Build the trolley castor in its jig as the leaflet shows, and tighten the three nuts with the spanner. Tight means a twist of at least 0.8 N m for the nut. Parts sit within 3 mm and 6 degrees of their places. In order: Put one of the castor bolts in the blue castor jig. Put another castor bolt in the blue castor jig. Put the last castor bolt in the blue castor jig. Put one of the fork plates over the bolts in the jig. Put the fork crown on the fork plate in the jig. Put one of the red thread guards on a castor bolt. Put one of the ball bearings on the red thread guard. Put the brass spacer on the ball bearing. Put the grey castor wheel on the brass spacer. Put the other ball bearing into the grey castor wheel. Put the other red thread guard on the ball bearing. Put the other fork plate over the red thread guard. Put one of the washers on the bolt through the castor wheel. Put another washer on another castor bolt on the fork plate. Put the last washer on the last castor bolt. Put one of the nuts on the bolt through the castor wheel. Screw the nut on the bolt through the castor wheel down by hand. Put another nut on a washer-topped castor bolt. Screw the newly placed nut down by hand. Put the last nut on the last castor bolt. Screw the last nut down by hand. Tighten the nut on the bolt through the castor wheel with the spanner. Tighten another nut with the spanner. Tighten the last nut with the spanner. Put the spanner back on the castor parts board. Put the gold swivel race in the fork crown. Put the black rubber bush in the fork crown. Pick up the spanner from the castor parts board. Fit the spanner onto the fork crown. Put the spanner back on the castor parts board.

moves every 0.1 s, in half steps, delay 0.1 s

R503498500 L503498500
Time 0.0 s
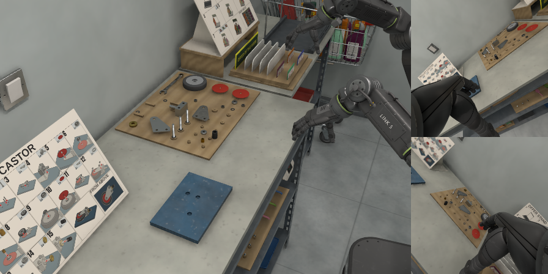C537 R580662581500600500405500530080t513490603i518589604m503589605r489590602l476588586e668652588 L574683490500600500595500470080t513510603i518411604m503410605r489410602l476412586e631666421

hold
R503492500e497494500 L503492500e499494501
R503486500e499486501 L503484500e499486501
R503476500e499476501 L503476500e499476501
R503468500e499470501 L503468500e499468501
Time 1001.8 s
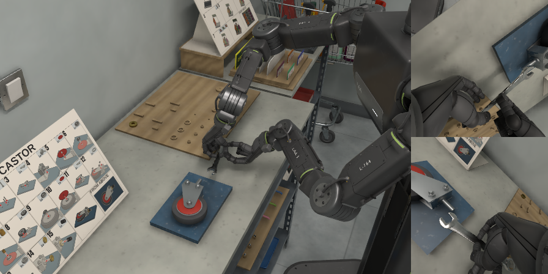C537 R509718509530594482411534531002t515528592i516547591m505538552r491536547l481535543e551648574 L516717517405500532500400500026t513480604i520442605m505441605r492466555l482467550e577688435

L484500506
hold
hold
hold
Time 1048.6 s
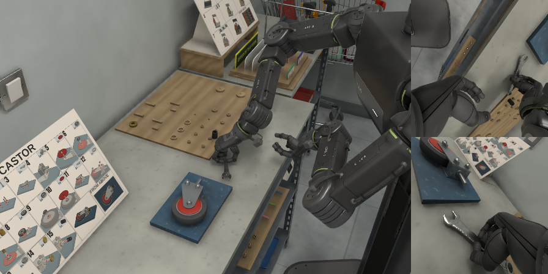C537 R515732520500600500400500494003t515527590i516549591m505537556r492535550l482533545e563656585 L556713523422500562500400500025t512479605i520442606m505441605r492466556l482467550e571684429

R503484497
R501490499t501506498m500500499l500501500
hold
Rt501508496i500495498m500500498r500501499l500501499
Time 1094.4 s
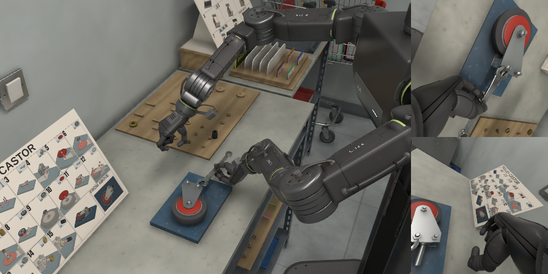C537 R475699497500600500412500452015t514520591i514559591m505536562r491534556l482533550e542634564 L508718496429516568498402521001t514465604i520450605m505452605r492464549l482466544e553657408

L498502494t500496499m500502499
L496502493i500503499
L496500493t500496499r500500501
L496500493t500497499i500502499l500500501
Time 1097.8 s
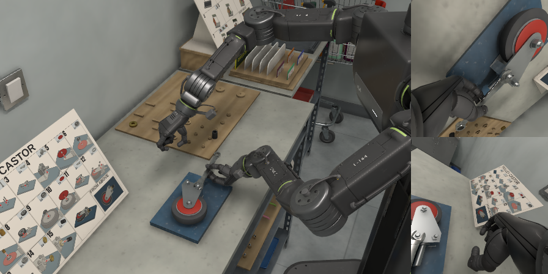C537 R475699497500600500412500452015t514520591i514559591m505536562r491534556l482533550e542634564 L501718496414500551500400500006t513468604i520449605m506449605r492465550l481466545e560668410

L497502503m500504501
L500502500t500497501i500501500m500504501
Lt501497499i499503499m499501499
Lt502486494i498508497m499506496r500499498l500499499
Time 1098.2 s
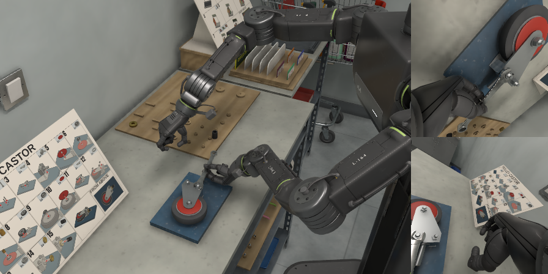C537 R475699497500600500412500452015t514520591i514559591m505536562r491534556l482533550e542634564 L500719497414500550499400500002t512466605i520452606m506452606r492467555l482468550e559669411

Lt503476487i497513494m499511493r500500497l501500498
Lt504475486i497514494m499513493l501500498
Li498514493r500500498l501500498
Lt504476487i499514494r500500498l500500498
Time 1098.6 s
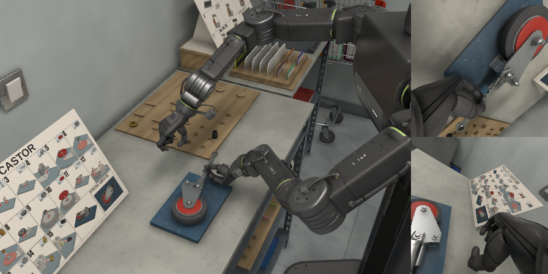C537 R475699497500600500412500452015t514520591i514559591m505536562r491534556l482533550e542634564 L500719497414500550499400500000t512463603i518453605m505452604r492466553l483467548e559669412

Lr500500498l500500498
Lr500500498l500500498
Lt503478488i496512495r500500498
L510498494500510500500t503481491i496511496m501510495r500500498l500499498
L516498488500522500500t502483492i497510496m501509496r500499498
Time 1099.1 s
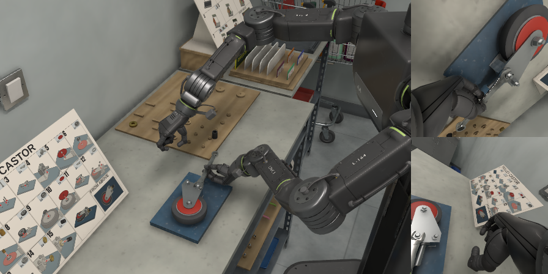C537 R475699497500600500412500452015t514520591i514559591m505536562r491534556l482533550e542634564 L500719497414500550499400500000t512464603i520454605m504453604r492466550l482467545e559669412

L521500484500532500500t502485493i499509496m500508496
L521500481501534501500t502486494r500499499l500499499
L519500483501534501500t502487494i499508497m499507497
L518498481500534500500r500499499
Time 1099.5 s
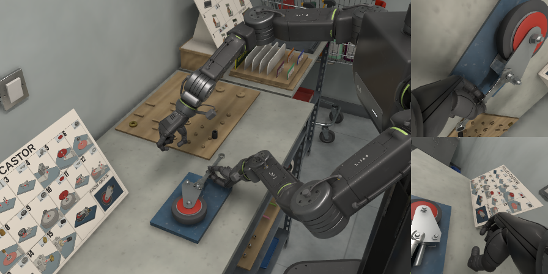C537 R475699497500600500412500452015t514520591i514559591m505536562r491534556l482533550e542634564 L503719495422500563499400500000t512464603i520453605m505453604r492466548l482466544e559665405

L517498480500534500500i498507497
L514496480500532500500t501487495
L511498485500524500500t501488495m500506497r499499499
hold
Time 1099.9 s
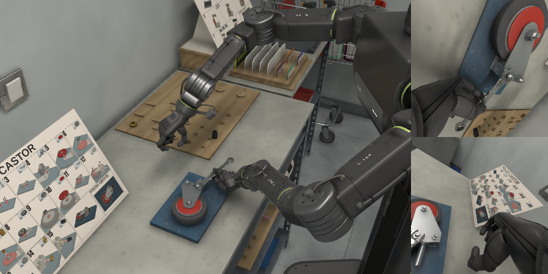C537 R475699497500600500412500452015t514520591i514559591m505536562r491534556l482533550e542634564 L507719493437500577500400500000t512465603i520453605m505453604r492465547l482465543e558660399

hold
L501498499
hold
hold
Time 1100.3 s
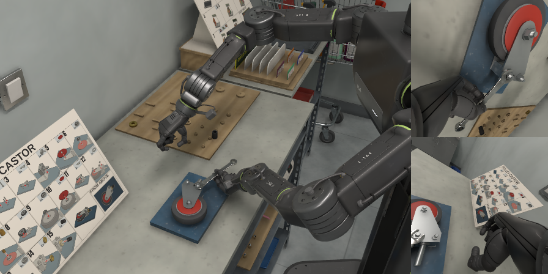C537 R475699497500600500412500452015t514520591i514559591m505536562r491534556l482533550e542634564 L507719492441500581499400500000t512465603i519453605m506453604r491464547l482465543e558658398

L505498493499508501500
L506498489499518501500
L508498485500524500500
L510498484500526500500
L510498481500526500500
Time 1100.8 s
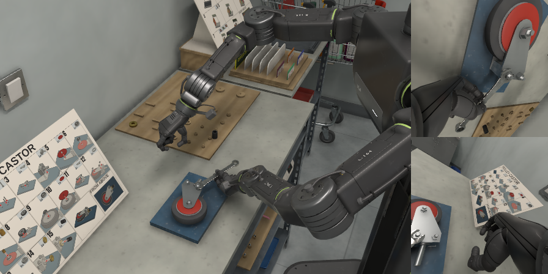C537 R475699497500600500412500452015t514520591i514559591m505536562r491534556l482533550e542634564 L508719491448500586500400500000t512465603i519453605m506453604r491464547l482465543e556655397

L510498481500526500500
L507500486500518500500
hold
L503498497
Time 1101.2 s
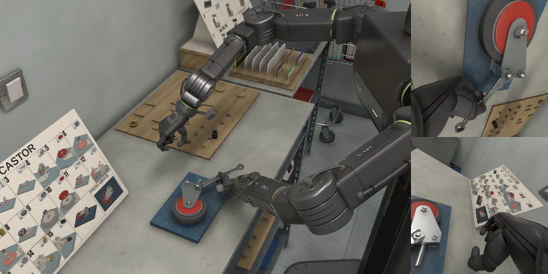C537 R475699497500600500412500452015t514520591i514559591m505536562r491534556l482533550e542634564 L510719488461500592500400500000t512465603i519453605m506453604r491464547l482465543e555650396

hold
hold
hold
L505498493500510500500
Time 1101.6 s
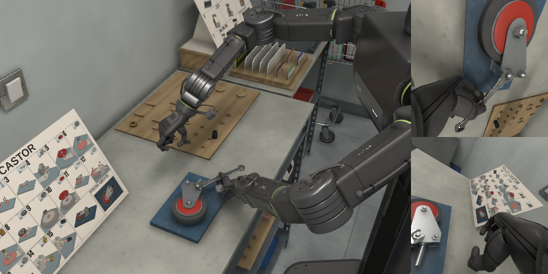C537 R475699497500600500412500452015t514520591i514559591m505536562r491534556l482533550e542634564 L510719488462500593500400500000t512465603i519453605m506453604r491464547l482465543e555650396

L507498486500518500500
L508500482500524500500
L505500482500526500500
L505500482500526500500
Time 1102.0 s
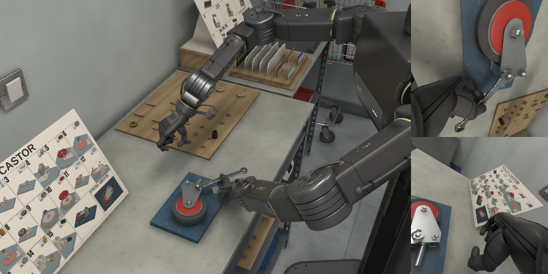C537 R475699497500600500412500452015t514520591i514559591m505536562r491534556l482533550e542634564 L511719486472500596500400500000t512465603i519453605m506453604r491464547l482465543e554647396

L504498483500526500500
L504498486
hold
hold
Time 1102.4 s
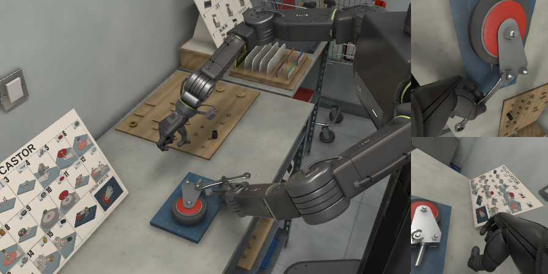C537 R475699497500600500412500452015t514520591i514559591m505536562r491534556l482533550e542634564 L512719484485500599500400500000t512465603i519453605m506453604r491464547l482465543e552644396

hold
hold
L502498493500510500500
L502500487500520500500
L503498482500524500500
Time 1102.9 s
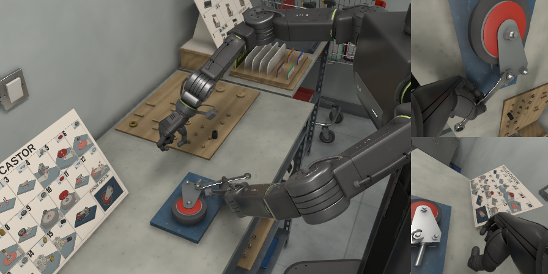C537 R475699497500600500412500452015t514520591i514559591m505536562r491534556l482533550e542634564 L512719483487500599500400500000t512465603i519453605m506453604r491464547l482465543e552644396

L503498482500526500500
L503498482500526500500
L501498483499526501500
hold
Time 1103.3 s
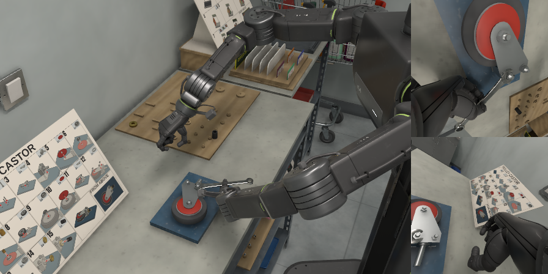C537 R475699497500600500412500452015t514520591i514559591m505536562r491534556l482533550e542634564 L513719480503500600500400500000t512465603i519453605m506453604r491464547l482465543e551642398

L502498493500508500500
hold
L503500500
hold
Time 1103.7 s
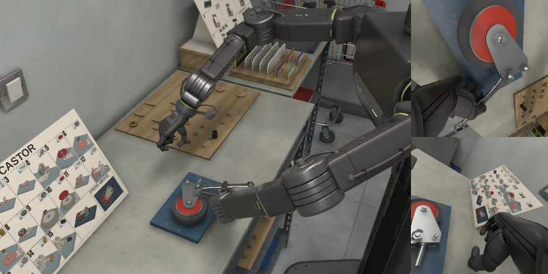C537 R475699497500600500412500452015t514520591i514559591m505536562r491534556l482533550e542634564 L513719479510500599500400501000t512465603i519453605m506453604r491464547l482465543e550642399

hold
hold
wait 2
L500498494501508501500
L501498489501514501500
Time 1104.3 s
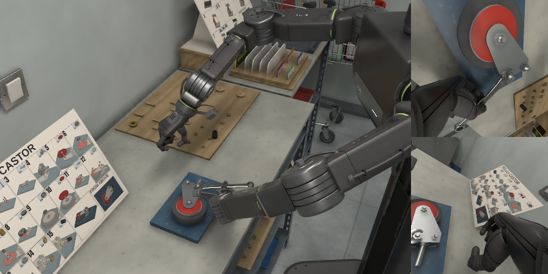C537 R475699497500600500412500452015t514520591i514559591m505536562r491534556l482533550e542634564 L513719479510500599500400500000t512465603i519453605m506453604r491464547l482465543e550642399

L499498487500518500500
L498498486499520501500
L498498486499520501500
L500496484500520500500
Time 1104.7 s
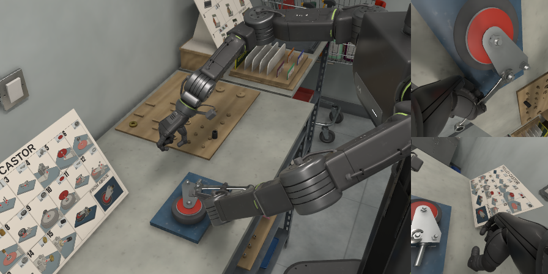C537 R475699497500600500412500452015t514520591i514559591m505536562r491534556l482533550e542634564 L513719477520500598500400500000t512465603i519453605m506453604r491464547l482465543e550643401

hold
L500498494500506500500
hold
hold
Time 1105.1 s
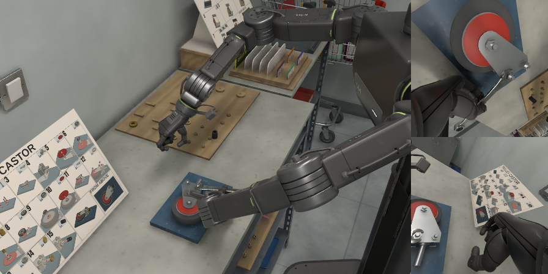C537 R475699497500600500412500452015t514520591i514559591m505536562r491534556l482533550e542634564 L513719475529500596500400500000t512465603i519453605m506453604r491464547l482465543e549643403

hold
L505496503496492501500t502490496i499506498m499505498e505500488
L507494507493486501500t502491497m499504499
L511494506494486502500t502492498i500505499
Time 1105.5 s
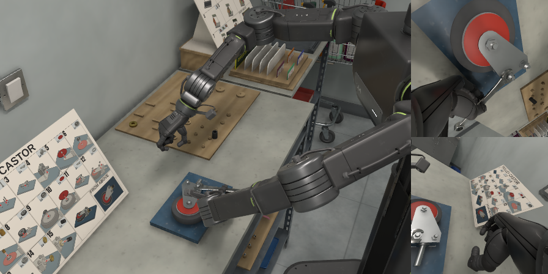C537 R475699497500600500412500452015t514520591i514559591m505536562r491534556l482533550e542634564 L513719475527502596500400502000t512465603i520453605m505453604r491464547l482465543e549643403

L514494501t501493498
L517496495i499505498m500503498
L522494494500498500500
L524496506500486500500t500493497m500503499
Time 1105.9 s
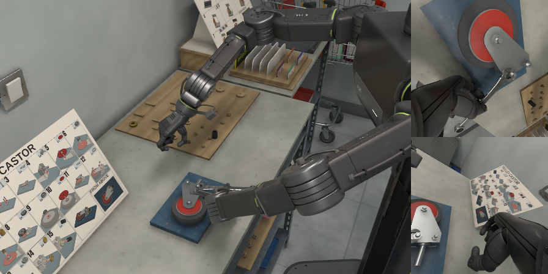C537 R475699497500600500412500452015t514520591i514559591m505536562r491534556l482533550e542634564 L515718476522504598501400504000t513465604i520453606m505452604r491464547l482465543e550641399

L524496519500472500500
L521498530500462500500t500494498
L515498535500458500500
L509498537501458499500i499504499
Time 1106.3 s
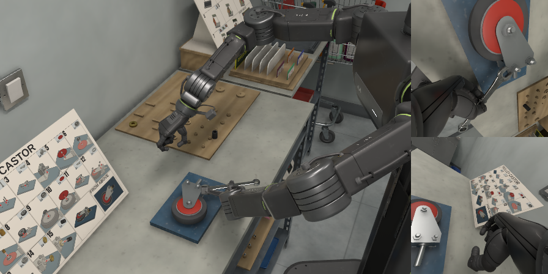C537 R475699496500600500412500452015t514520591i514559591m505536562r491534556l482533550e542634564 L518718479505504600500400504000t512465604i520453605m505452605r491464547l482465543e552640395

L503498537501458499500t501494498
L501496537500458500500
L499496535500456500500
L496496535500456500500
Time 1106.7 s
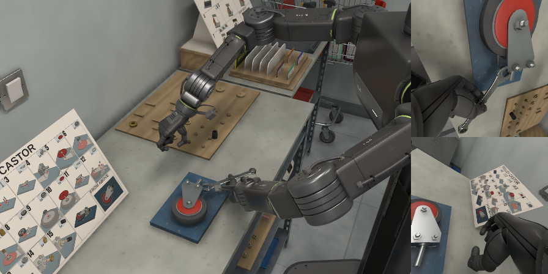C537 R475699497500600500412500452015t514520591i514559591m505536562r491534556l482533550e542634564 L517718486479504598499400504000t513465604i520453606m505452605r491464547l482465543e553643394

L494498535500456500500
L489498536500458500500e501538526
L486500536500458500500e503540527
L482498531500458500500e502542533
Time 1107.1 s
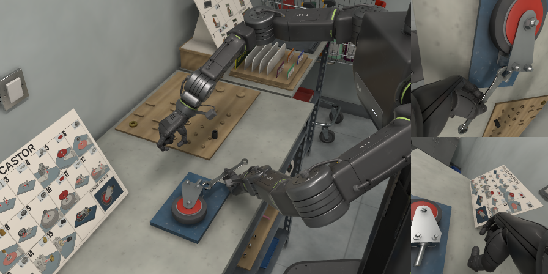C537 R475699497500600500412500452015t514520591i514559591m505536562r491534556l482533550e542634564 L514717492454504589498400503000t513465604i520453606m505452605r491464547l482465543e553647397

L480498528500456500500e501538537
L477498528501456501500e500536543
L477498525500458500500e500534545
L482500516500472500500e499524533
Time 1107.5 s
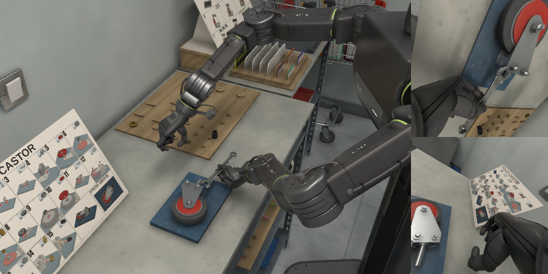C537 R475699497500600500412500452015t514520591i514559591m505536562r491534556l482533550e542634564 L510717496433504574497400502000t513465604i520453606m505452605r491464547l482465543e553654403

L491500505500486500500e499512517
L496500498
hold
hold
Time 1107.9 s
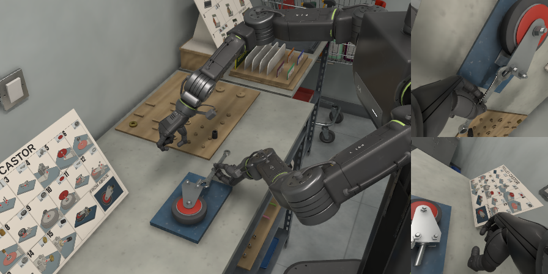C537 R475699497500600500412500452015t514520591i514559591m505536562r491534556l482533550e542634564 L507718497426504567497400502000t513465604i520453606m505452605r491464547l482465543e553657407

hold
L504494502
L504492502
L504494499497508503500
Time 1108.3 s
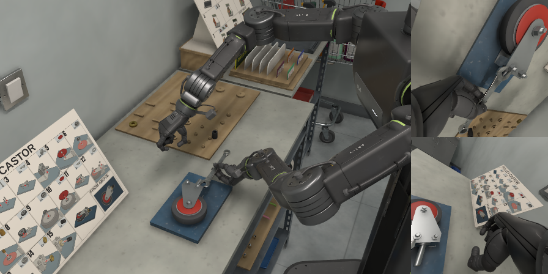C537 R475699497500600500412500452015t514520591i514559591m505536562r491534556l482533550e542634564 L507717497426504567497400502000t513465604i520453606m505452605r491464547l482465543e553657407

L505500493496516504500t500495498r500500501
L505502490493520504500
L503504492491520505500
L502502493494514502500
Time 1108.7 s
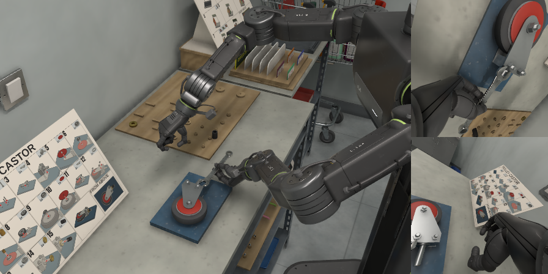C537 R475699497500600500412500452015t514520591i514559591m505536562r491534556l482533550e542634564 L508717497432505573499400506000t512465604i520453606m505452605r491464548l482465543e552655406

hold
hold
hold
L501498499500502500500
L499500499499504499500
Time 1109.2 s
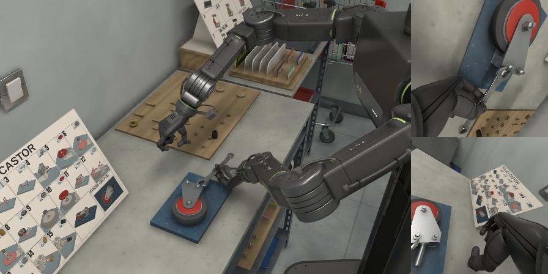C537 R475699497500600500412500452015t514520591i514559591m505536562r491534556l482533550e542634564 L508718496436506576500400507000t512465604i520453606m505452605r491464548l482465543e552653406

L497502497
L496502496
L498502494
L496500493
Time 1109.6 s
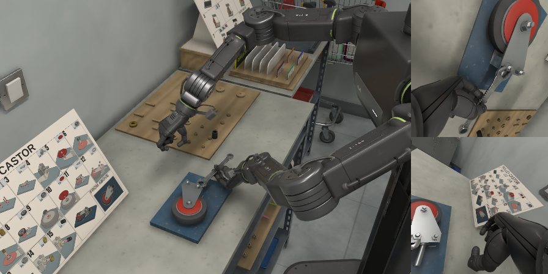C537 R475699497500600500412500452015t514520591i514559591m505536562r491534556l482533550e542634564 L507718496437506577500400508000t512465604i520453606m505452605r491464548l482465543e551652406

L496500493
L495498494
L495498494
L495498494
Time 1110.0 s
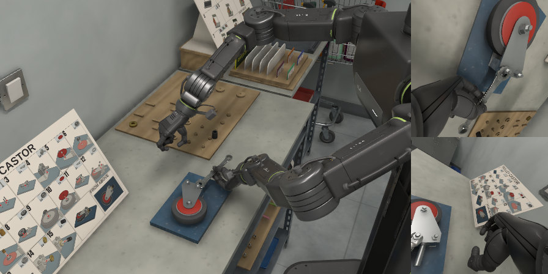C537 R475699497500600500412500452015t514520591i514559591m505536562r491534556l482533550e542634564 L506719495437507578500400508000t512465604i520453606m505452605r491464548l482465543e551651405

L498500494
L499500496
hold
hold
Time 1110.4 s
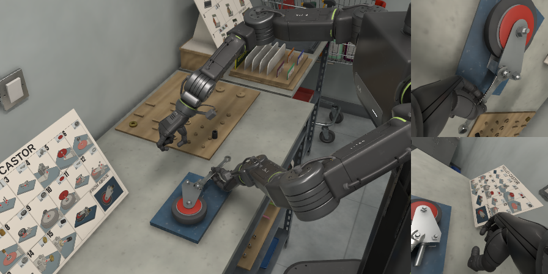C537 R475699497500600500412500452015t514520591i514559591m505536562r491534556l482533550e542634564 L505719494437507578500400508000t512465604i520453606m505452605r491464548l482465543e551651405

L504498496500502500500t500493498i499505498m500504498
L509498492500506500500t500489496i499507497m499506497
L511498488500508500500r500500499
L512498487500508500500t501488495i499508497m500507496
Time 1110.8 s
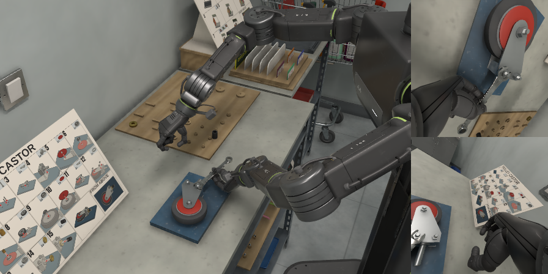C537 R475699497500600500412500452015t514520591i514559591m505536562r491534556l482533550e542634564 L506719493439507579500400508000t512465604i520453605m505453605r491464548l482465543e551651404

L512500487500508500500m500507497
L514500485500508500500
L512500484500508500500
L512500484500508500500
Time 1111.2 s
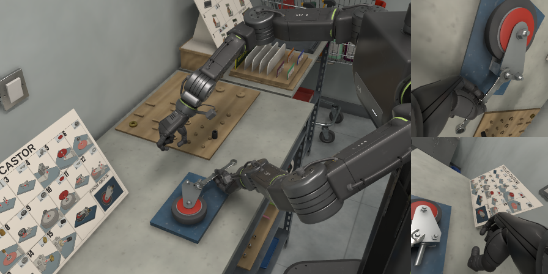C537 R475699497500600500412500452015t514520591i514559591m505536562r491534556l482533550e542634564 L508719492443507582500400508000t512465604i521453605m505453605r491464547l482465543e552650402

hold
hold
L503498495
hold
hold
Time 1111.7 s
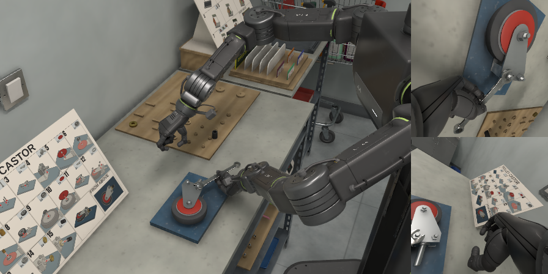C537 R475699497500600500412500452015t514520591i514559591m505536562r491534556l482533550e542634564 L509719490446507584500400508000t512465604i521453605m505453605r491464547l482465543e552649400

L503498492500508500500
L505498488500514500500
L505498488500514500500
hold
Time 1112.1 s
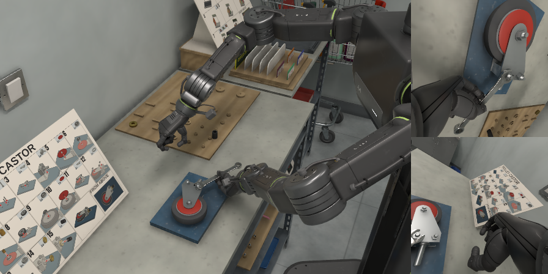C537 R475699497500600500412500452015t514520591i514559591m505536562r491534556l482533550e542634564 L509719490450507586500400508000t512465604i521453605m505453605r491464547l482465543e552648399

hold
hold
hold
L506498489500508503500
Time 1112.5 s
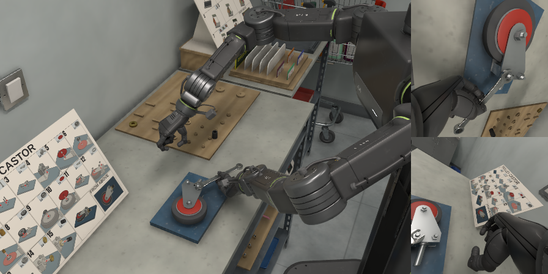C537 R475699497500600500412500452015t514520591i514559591m505536562r491534556l482533550e542634564 L510719489452507588501400508000t512465604i521453605m505453605r491464547l482465543e552647399

L508498485500516503500
L508498485500516500500
hold
Lt502488495i497509496m500506497
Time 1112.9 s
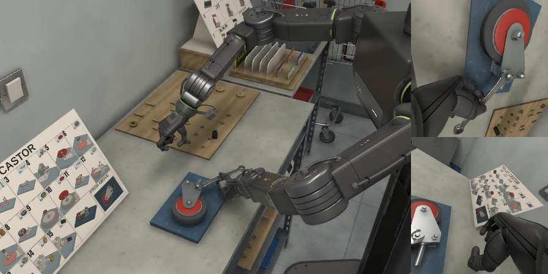C537 R475699497500600500412500452015t514520591i514559591m505536562r491534556l482533550e542634564 L511719488459506591502400508000t512465604i521453605m505453605r491464547l482465543e552646398

hold
hold
L506500489500510500500
L507500483500518500500
L507498483
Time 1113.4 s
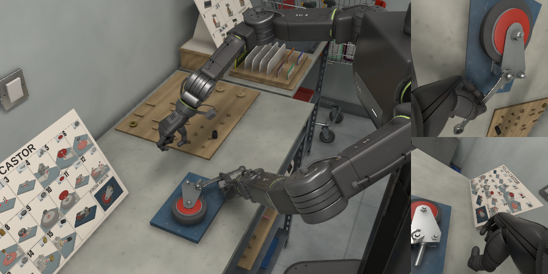C537 R475699497500600500412500452015t514520591i514559591m505536562r491534556l482533550e542634564 L511719487461507592502400508000t512465604i520453605m505453604r491464547l482465543e552645397

L506498489500508500500
hold
hold
hold
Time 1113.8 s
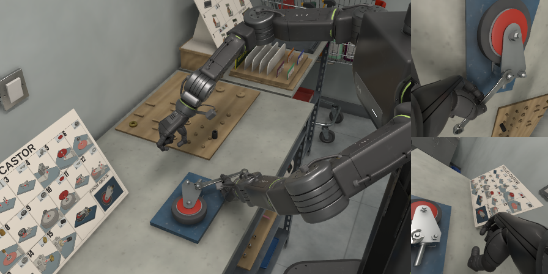C537 R475699497500600500412500452015t514520591i514559591m505536562r491534556l482533550e542634564 L512719486467507594502400508000t512465604i520453605m505453604r491464547l482465543e552643396

L505498490500510500500
L505498485500518500500
L505498485500516500500
hold
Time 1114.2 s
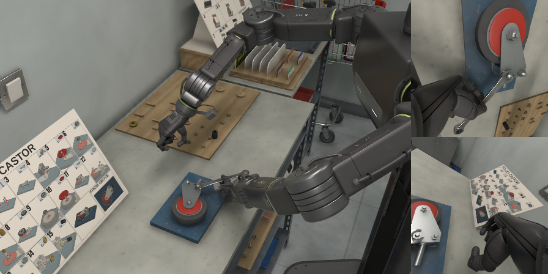C537 R475699497500600500412500452015t514520591i514559591m505536562r491534556l482533550e542634564 L512719485474507596503400508000t512465604i520453605m505453604r491464547l482465543e552643396

hold
L503498495
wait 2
L504500489500510500500
L504500483500518500500
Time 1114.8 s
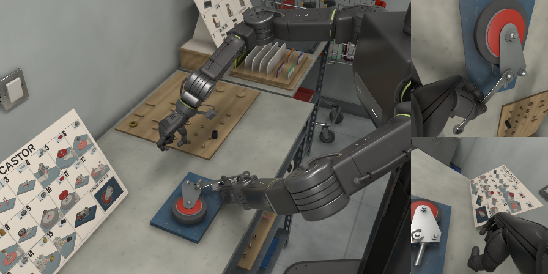C537 R475699497500600500412500452015t514520591i514559591m505536562r491534556l482533550e542634564 L512719484476507597503400508000t513465604i520453605m505453604r491464547l482465543e552642396

L502500485500516500500
hold
L502498493
hold
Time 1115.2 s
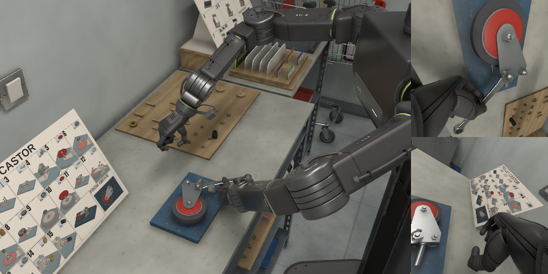C537 R475699497500600500412500452015t514520591i514559591m505536562r491534556l482533550e542634564 L513719483484507599503400507000t512465604i519453605m505453604r491464547l482465543e552641396

hold
hold
L504500499509490498500
L504502502514482495500t501491497i499506498m500504499
L503500500514484495500t500497499i500502499m500501499
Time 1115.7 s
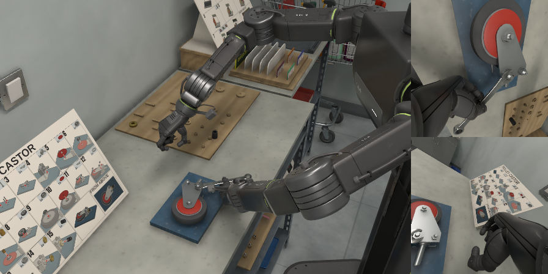C537 R475699497500600500412500452015t514520591i514559591m505536562r491534556l482533550e542634564 L513719483483506598503400506000t512465604i519453605m505453604r491464547l482465543e552642396

Lt500501500i500499500m500499500
Lt500501500i500499500m500499500
L503498500500498500500t500502500i500498500m500498500
Lt500502500i500498500m500498500
